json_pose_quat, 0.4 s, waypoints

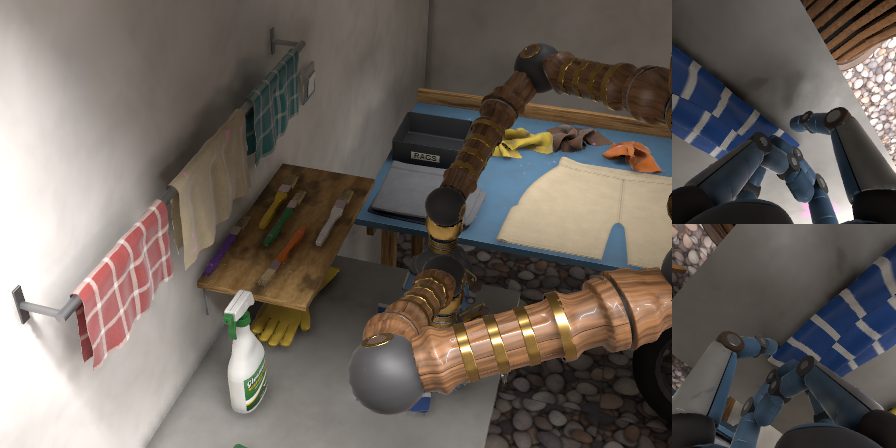R 522 -177 950, -1 1 -100, 99 13 -1, 53, tips 0 -27 177, -27 0 110, 0 46 184, 15 0 140. L 476 38 947, -1 0 -100, -100 -10 1, 26, tips 0 25 175, -27 0 110, 0 -21 179, 12 0 140. Base. Camera 279 1205 2206, 26 -76 -59, -95 -32 -1
{"right": {"position": [0.522, -0.177, 0.950], "rotation": [0.005, -0.660, -0.751, -0.001], "gripper": 0.053, "thumb": [0.000, -0.027, 0.177], "index": [-0.027, 0.000, 0.110], "middle": [0.000, 0.046, 0.184], "ring": [0.015, 0.000, 0.140]}, "left": {"position": [0.476, 0.038, 0.947], "rotation": [0.003, 0.741, -0.672, -0.003], "gripper": 0.026, "thumb": [0.000, 0.025, 0.175], "index": [-0.027, 0.000, 0.110], "middle": [0.000, -0.021, 0.179], "ring": [0.012, 0.000, 0.140]}, "base": [0.000, 0.000, 0.000]}

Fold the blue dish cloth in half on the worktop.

{"right": {"position": [0.537, -0.175, 0.949], "rotation": [-0.001, -0.657, -0.754, -0.002], "gripper": 0.037, "thumb": [0.000, -0.026, 0.177], "index": [-0.026, 0.000, 0.113], "middle": [0.000, 0.029, 0.181], "ring": [0.021, 0.000, 0.130]}, "left": {"position": [0.492, 0.039, 0.947], "rotation": [-0.001, 0.741, -0.672, -0.002], "thumb": [0.000, 0.026, 0.176], "index": [-0.026, 0.000, 0.114], "middle": [0.000, -0.020, 0.178], "ring": [0.018, 0.000, 0.129]}}
